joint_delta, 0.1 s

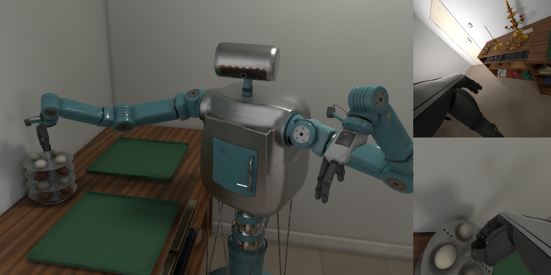R joints 74 48 -23 53 6 -107 75, 517 -650 228, 1 1 -100, -23 -97 -1, 22, tips 15 26 124, 21 62 126, 4 64 125. L joints 24 82 38 119 91 -107 25, 358 440 402, 0 0 -100, -100 0 0, 96, tips 15 12 123, 21 -106 124, 4 -106 125. Torso joints 279. Base. Camera 1150 709 841, -71 -59 -38, -65 76 2

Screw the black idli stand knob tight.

R606433471312421499597485t500507499i500494498m500496498 L500499501499500499499500 B500500500
